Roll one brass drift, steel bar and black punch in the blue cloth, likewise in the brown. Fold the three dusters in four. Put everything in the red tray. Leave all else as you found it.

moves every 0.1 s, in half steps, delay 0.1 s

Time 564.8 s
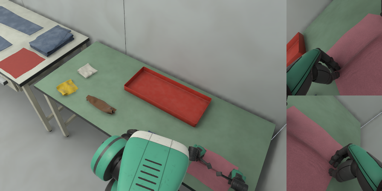C548 R631809368500600501553500585006t515535624i524556625m506556625r490540566l479539559e581784276 L591809402500600500431499427000t515462625i525449626m506447626r490460566l478461559e493767411

Rt500504500i500495500m500495500 Lt500498499m500506499
Rt500504500i500495500m500495500 Lt502482494i497508497m499507496r500500498l501500499
Rt501505500i500495499m500495500 Lt504467486i495515493m498513492r500500497l501500497
Rt501507498i499495498m500496498 Lt506457477i493520490m498518488r500500497
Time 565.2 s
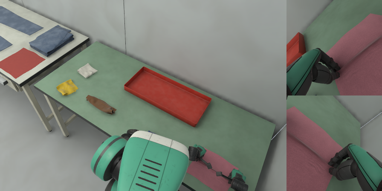C548 R632809369500600501553499585000t515537625i524552626m506552626r490540566l479539559e581784276 L591808402500600500431500427000t515462625i524449626m506448626r490460565l479461559e493767411

R501508498500500500500t503524491i496488495m499488494r500501498l500500498 Li494521490r500500497l501500497
Rt505537482i494482492m498482489r500500497 Lr500500497
Rt506540478i493480490m496480487r500500497l501500497 Lr500500497l501499498
Rr500500497 Lr500500497l500500498
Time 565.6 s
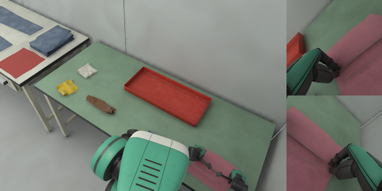C548 R631809368500600501553499585000t515538625i523550626m507551626r490540564l479539557e581784276 L591808402500600500431500427000t515460625i524450626m506449625r490460561l479461555e493767411

R502504501r500500497l501501498 L497506501t505459477r500500497l500500498
R502500501r500500497l500500498 L497500501l500500498
R502492501r500500497l500500498 L499494502r500499498l500499498
R502486501l500500498 L499488502
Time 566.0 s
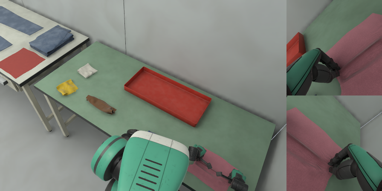C548 R632809369500600501553499585000t515539624i525549625m507550625r490540560l479540555e581784276 L591808402499600499431499427000t516460625i524449626m506450625r491460558l479460552e493767411

R500480500m497481488r500501497l500501498 L499482502l500499499
R500480500l500501498 L499480502r499499499l500499499
R500482500 L500482500
R500484500r499501499l500501499 L502484501r500499499l500499500
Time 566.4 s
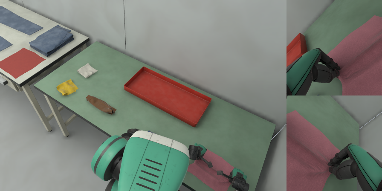C548 R632805369500600501553499585000t516540624i525549625m507550625r490541557l479541552e582784277 L591805402499600499431499427000t516459625i524449626m506451624r490459557l478459551e493767411

R500490500 L502488501r500498499
Rr500501499
Rr500502499
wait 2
R500496500 L498498499
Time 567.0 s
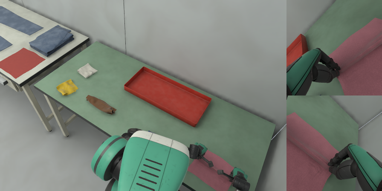C548 R632803369500600501553499585000t516540624i525549625m507550625r490543556l478542551e583783277 L591803402499600500431499427000t516459625i524449626m506451624r490457556l478458551e494766411

R500494500 L500494500
R500488500 L499490502
R500484500 L499484502
R500480500501500498500 L500480500
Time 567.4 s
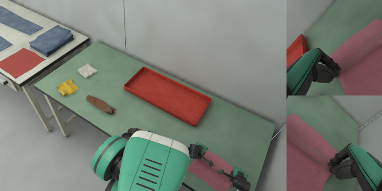C548 R632802369500600501553499585000t516540624i525549625m507550625r490543556l478542551e584783277 L591802402499600500431499427000t516459625i524449626m506451624r490457556l478458551e494766412

R502476501 L500476500
R502474501 L500474500501502498500
R502472501 L501472503
R500472500 L501472503e505486510
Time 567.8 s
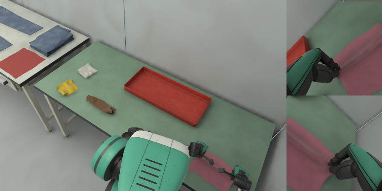C548 R632797369501600501553499585000t516540624i525549625m507550625r490543556l478542551e585783278 L591797402500600500431500428000t516459625i524449626m506451624r490457556l478458551e494765412

R501470503503500499500 L501470503502500501500
R501472503 L499472502
R502472501 L501472503
R500472500 L501472503501500498500
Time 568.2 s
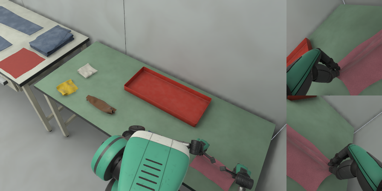C548 R632791370501600502553497585000t516540624i525549625m507550625r490543556l478542551e588782280 L592791403500600501431500428000t516459625i524449626m506451624r490457556l478458551e496762414

R501470503503500499500 L501470503503500497500
R501470503503500497500 L499470502
R501470503 L502470501503500499500
R502470501503500499500 L501470503503500499500
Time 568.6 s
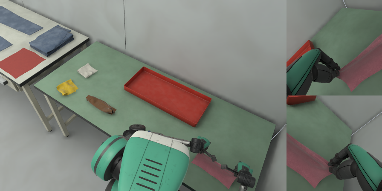C548 R633785370503600504553495584000t516540624i525549625m507550625r490543556l478542551e590781281 L592785403502600502431502428000t516459625i524449626m506451624r490457556l478458551e497761415

R501472503503500499500 L501472503503500497500
R503472503503500497500 L503472503
R503474505 L503474505503500499500
R504476506503500499500 L504476506503500499500
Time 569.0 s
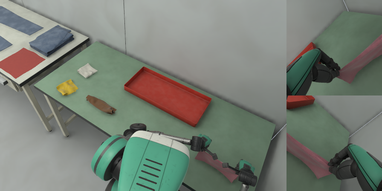C548 R633780371504600505553493584000t516540624i525549625m507550625r490543556l478542551e592780283 L593779404503600504431505428000t516459625i524449626m506451624r490457556l478458551e498759415

R506478508503500499500 L506480508503500497500
R509482510503500497500 L509482511503500497500
R512482515503500497500 L511482516
R513484517 L513484517503500499500
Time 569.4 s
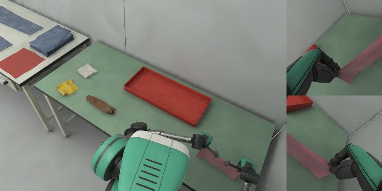C548 R635776373506600507553491584000t516540624i525549625m507550625r490543556l478542551e594779285 L594775406505600506431507428000t516459625i524449626m506451624r490457556l478458551e499757416

R513488517503500499500 L511488516
R511492512 L509492511503500499500
R508494509503500499500 L508494509
R505496504 L504494506
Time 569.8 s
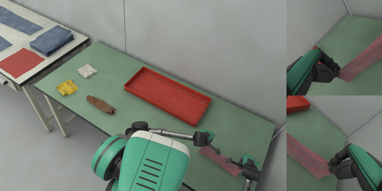C548 R637773376506599508553489584000t516540624i525549625m507550625r490543556l478542551e597778288 L597773409505600507431509428000t516459625i524449626m506451624r490457556l478458551e501755416

hold
R500498500
hold
hold
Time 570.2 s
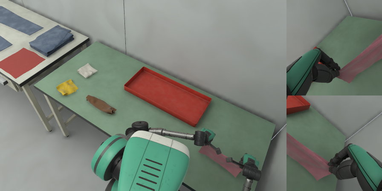C548 R638773376507599509553489584000t516540624i525549625m507550625r490543556l478542551e597778289 L597773409505600507431509428000t516459625i524449626m506451624r490457556l478458551e501755416

hold
hold
hold
hold
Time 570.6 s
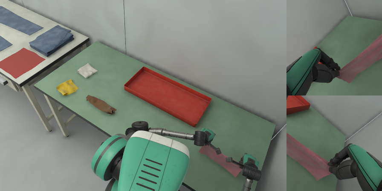C548 R638773376507599509553489584000t516540624i525549625m507550625r490543556l478542551e597778289 L597773409505600507431509428000t516459625i524449626m506451624r490457556l478458551e501755416

hold
hold
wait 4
R495500496 L495502496
R491502490497500501500 L491502490
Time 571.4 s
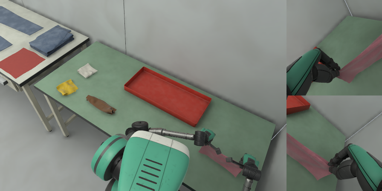C548 R638773376507599509553489584000t516540624i525549625m507550625r490543556l478542551e597778289 L597773409505600507431509428000t516459625i524449626m506451624r490457556l478458551e501755416

R486504487 L486504487497500501500e492500504
R482506483497500503500 L482504483495500503500
R481506481497500503500 L480506483
R481506481495500503500 L479506482497500503500
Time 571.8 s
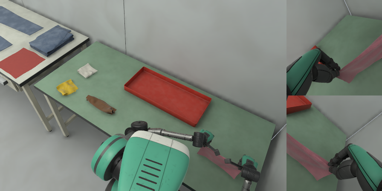C548 R635774374506600508553491584000t516540624i525549625m507550625r490543556l478542551e596779287 L595774407505600506431507428000t516459625i524449626m506451624r490457556l478458551e500755417

R481506481495500503500 L479506482496500505500
R480506483497500503500 L481506481496500505500
R481506481497500503500e488508492 L481506481497500503500e495502503
R481504481497500503500 L481506481497500503500e493496508
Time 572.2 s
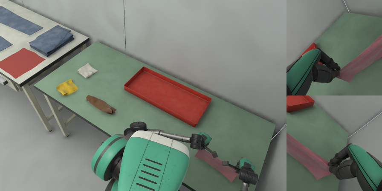C548 R631775370504600505553494584000t516540624i525549625m507550625r490543556l478542551e594779284 L590775403502600503431504428000t516459625i524449626m506451624r490457556l478458551e498757416

R484504484497500503500 L484504486497500503500e494490511
R487504489497500503500 L487502489497500503500e495488509
Le498492506
hold
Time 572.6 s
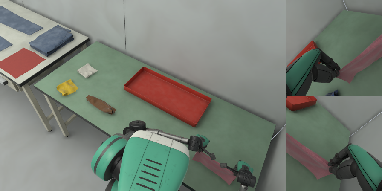C548 R628776367501600503554497584000t516540624i525549625m507550625r490543556l478542551e592780283 L587776400501600501431501428000t516459625i524449626m506451624r490457556l478458551e497756418

hold
R500498500
hold
R500500500 L500500500
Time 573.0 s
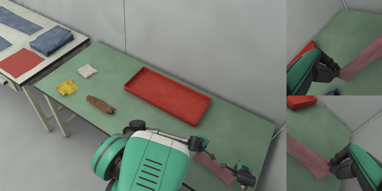C548 R627777367501600502554497584000t516540624i525549625m507550625r490543556l478542551e592780283 L587776400500600501431501428000t516459625i524449626m506451624r490457556l478458551e497755418

R502502501498500499500 L500504500498500499500
R503506503497500501500 L501506503497500501500
R503508503497500503500 L503508505497500503500
R504510506497500503500 L504510506497500503500
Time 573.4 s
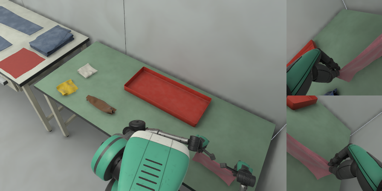C548 R628777367501600501554498584000t516540624i525549625m507550625r490543556l478542551e592780283 L587777400500600500431500428000t516459625i524449626m506451624r490457556l478458551e497756418

R506512506497500503500 L506512506495500503500
R508514509495500503500 L506514508494500504500
R507516511494500504500 L507516511494500504500
R509514511494500504500 L510516514494500504500
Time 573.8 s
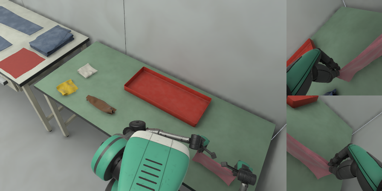C548 R629780368499600499554502584000t516540624i525549625m507550625r490543556l478542551e593780284 L588779401497600497431496428000t516459625i524449626m506451624r490457556l478458551e497756418

R512514515494500504500 L512514515494500504500
R514512515494500504500 L511512516494500504500
R513512517494500504500 L513510517495500503500
R514510520 L514510520497500503500
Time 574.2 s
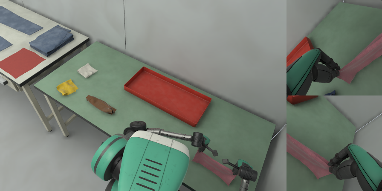C548 R631783371495600494553507584000t516540624i525549625m506549625r490543556l478542551e595779288 L590782404494600493431490428000t516459625i524449626m506451624r490457556l478458551e498756417

R516508520497500503500 L516510520497498503500
R516508520497500503500 L516510520495500503500
R514510520495500503500 L516510520495500503500
R514512520497500503500 L514512520497500503500
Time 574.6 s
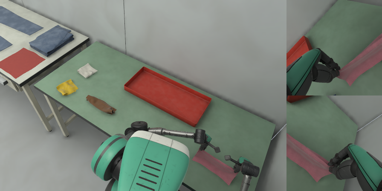C548 R634785375493599491553511584000t516540624i525549625m506549625r490543556l478542551e598778292 L593785408492599489432487428000t516459625i524448626m506451624r490457556l478458551e500755416

R515512518497500503500 L515512518
R516514516 L513512517497500501500
R513514517497500501500 L513512517497500501500
R513514517 L513514517497500501500
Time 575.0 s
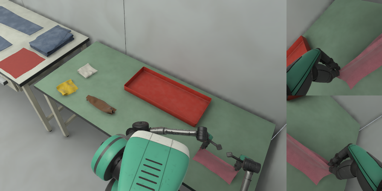C548 R637787378491599489553515584000t516540624i525549625m506549625r490543556l478542551e600776296 L596787412490599487432484429000t516459625i524448626m506451624r490457556l478458551e502755416

R513514517497500501500 L513516517497500501500
R513516517 L513516517497500501500
R511516516497500501500 L513516517497500501500
R512514515497500501500 L511516516497500501500
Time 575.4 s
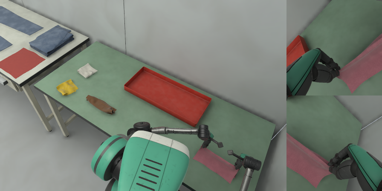C548 R639791382490599487552517583000t516540624i525549625m506549625r490543556l478542551e601776299 L599791415488598485432481429000t516459625i524448626m506451624r490457556l478458551e504754415

R512516515497500503500 L512516515497500501500
R514518515 L512518515
R512518515499500502500 L512518515497500501500
R512518515499500502500 L510518514497498503500
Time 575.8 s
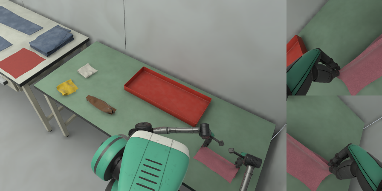C548 R642794385488598485552519583000t516540624i525549625m506549625r490543556l478542551e601775303 L602794418487598484432479429000t516459625i524448626m506451624r490457556l478458551e506754413

R512516515497500501500 L510518514
R512518515497500501500 L512518515499500502500
R510520514497500501500 L511520516497500501500
R510520514497502501500 L512518515497500501500
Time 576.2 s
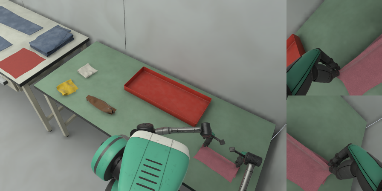C548 R644798388487598483552522583000t516540624i525549625m506549625r490543556l478542551e602774306 L604798421485597482433477429000t516459625i524448626m506451624r490457556l478458551e509753412

R510520514497502503500 L510518514497500501500
R510518514497500503500 L511518512497500503500e514486496
R510518514 L511520512497500503500e516482497
R509516511497500501500 L511518512497500503500e516482495
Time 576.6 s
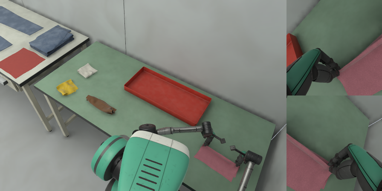C548 R646802391484597481552524582000t516540624i525549625m506549625r490543556l478542551e602772309 L606802424484597480433474430000t516459625i524448626m506451624r490457556l478458551e512751410

R508514509497500503500 L507514511e515486494
R506514508 L506512506497500501500e512488496
R506510508497500501500 L506510506497500501500e512486496
R504510506 L504510506e510488497
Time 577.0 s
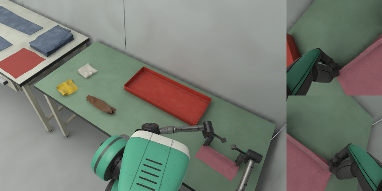C548 R648805393483596479551527582000t516540624i525549625m506549625r490543556l478542551e603771313 L608805426482596478434472431000t516459625i524448626m506451624r490457556l478458551e515748409

R505506504 L503508503e507490498
R501504503500500500500 L501504503500500500500e504494499
Le502498501
hold
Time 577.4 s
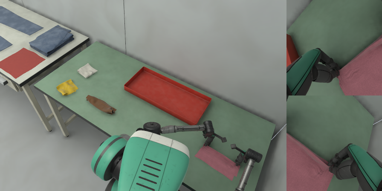C548 R649807394483596478551528581000t516540624i525549625m506549625r490543556l478542551e603770314 L608807427481595477434470431000t516459625i524448626m506451624r490457556l478458551e517746408

hold
hold
R499496497 L498496499
R497492497503500499500 L497492497501500498500e492496512
R496488494 L495488496503500499500e488490517
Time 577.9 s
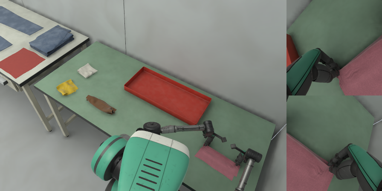C548 R649807394483596478551528581000t516540624i525549625m506549625r490543556l478542551e603770314 L608807427482595477434470431000t516459625i524448626m506451624r490457556l478458551e516746409

R494484494503500497500 L492484493503500497500e485492520
R492480493506500496500 L490480492505500497500e480498521
R488476492506500496500 L489476490506500496500e478500520
R489472490506500496500 L489474490506500496500
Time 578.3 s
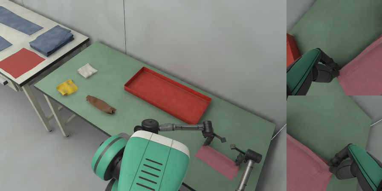C548 R648804393485597481552525582000t516540624i525549625m506549625r490543556l478542551e603772311 L607804426483596479433474430000t516459625i524448626m506451624r490457556l478458551e513745413

R489468488506500494500 L489468490506500494500
R487470487508500494500 L486470487506500494500
R487472487508500494500 L486470487508500494500
R488470485508500494500 L487470487508500494500
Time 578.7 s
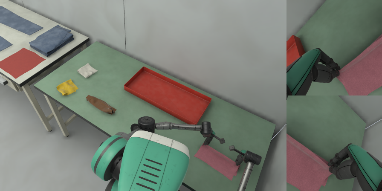C548 R645798391489598485553518583000t516540624i525549625m506549625r490543556l478542551e602773307 L605798424488598484432480429000t516459625i524448626m506451624r490457556l478458551e508745417

R486470485506500496500 L488470485508500496500
R487470483506500496500 L486472485506500496500
R487472483506500494500 L484472484506500494500
R487472483506500494500 L486472485506500494500
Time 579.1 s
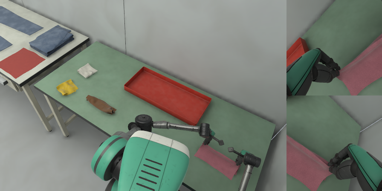C548 R643792388492599491553512584000t516540624i525549625m506549625r490543556l478542551e601775303 L602792421491599489432486428000t516459625i524448626m506451624r490457556l478458551e505745420

R488470485506500494500 L489470484508500496500
R490470486508498496500 L490470486508500496500
R493470489508500496500 L491470489506500494500
R494468492508500494500 L494466494506500494500
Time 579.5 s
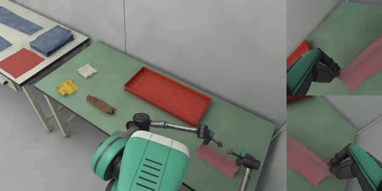C548 R641787385497600496554505584000t516540624i525549625m506549625r490543556l478542551e600776298 L600786418495600494431493428000t516459625i524448626m506451624r490457556l478458551e502744422

R495464496506500494500 L495462496508500494500
R497460497506500494500 L497460497508500496500e499480510
R499458497506500494500 L499460497508500496500
R499462497508500494500 L499464497506500494500
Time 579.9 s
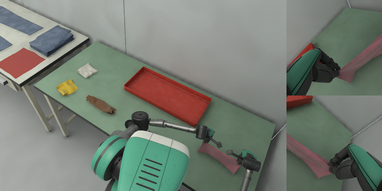C548 R640779384500600501554499584000t516540624i525549625m506549625r490543556l478542551e600776297 L599779417500600500431499427000t516459625i524448626m506451624r490457556l478458551e501742423

R499470497508500494500 L499470497506500494500
R500484500506500496500 L499484502506500496500
R503492503504500495500 L503492505505500497500
R509498511503500497500 L509498511505500497500
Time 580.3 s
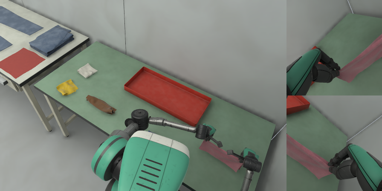C548 R640774384504600506554493584000t516540624i525549625m506549625r490543556l478542551e601776297 L599773417503600504431505428000t516459625i524448626m506451624r490457556l478458551e500740424

R515500518505500497500 L514500520505500497500
R520500523 L518500523503500497500
R521500526503500497500 L519500525503500497500
R519498525 L519498525
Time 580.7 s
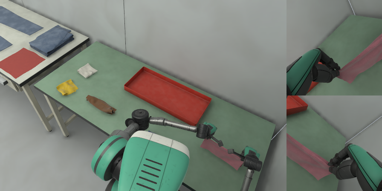C548 R643773387506599509554490584000t516540624i525549625m506549625r490543556l478542551e601775298 L602773421505600507431509428000t516459625i524449626m506451624r490457556l478458551e501739424

R516500522503500499500 L518500523503500499500
R513498517503500499500 L513500517
R509500511 L509500511501500498500
R504498506 L504498506
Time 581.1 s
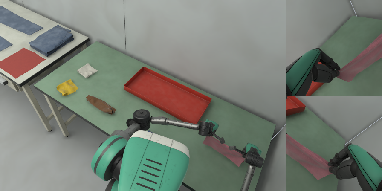C548 R646774392507599510553488584000t516540624i525549625m506549625r490543556l478542551e603774302 L606773425506599508431510428000t516459625i524449626m506451624r490457556l478458551e503739423

L501498503501500498500
hold
hold
hold
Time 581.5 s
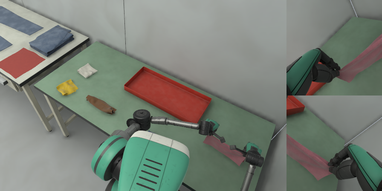C548 R647773393508599510553487584000t516540624i525549625m506549625r490543556l478542551e603774303 L606773426507599509431511428000t516459625i524449626m506451624r490457556l478458551e503739423

hold
hold
hold
hold
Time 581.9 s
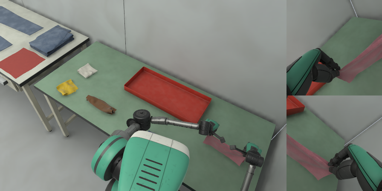C548 R647773393508599510553487584000t516540624i525549625m506549625r490543556l478542551e603774303 L606773426507599509431511428000t516459625i524449626m506451624r490457556l478458551e503739423

hold
hold
hold
hold
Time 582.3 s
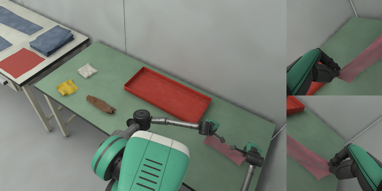C548 R647773393508599510553487584000t516540624i525549625m506549625r490543556l478542551e603774303 L606773426507599509431511428000t516459625i524449626m506451624r490457556l478458551e503739423

hold
hold
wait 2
R499502497503500499500 L499502497
R499504497 L497504497503500499500
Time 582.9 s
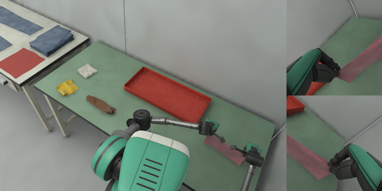C548 R647773393508599510553487584000t516540624i525549625m506549625r490543556l478542551e603774303 L606773426507599509431511428000t516459625i524449626m506451624r490457556l478458551e503739423

R496508494503500499500 L496508494
R494508494503500497500 L494510494503500497500
R492512491 L492512491503500497500
R493512489503500497500 L491514489503500497500
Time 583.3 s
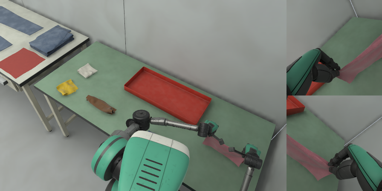C548 R646775392509599512553485583000t516540624i525549625m506549625r490543556l478542551e601775300 L606775425508599511432513428000t516459625i524449626m506451624r490457556l478458551e502740423

R490512486503500497500 L490514486503500497500e490502503
R488512485506500496500 L488514485505500497500
R485512482 L485510482505500497500
R484512480503500497500 L484512480503500497500
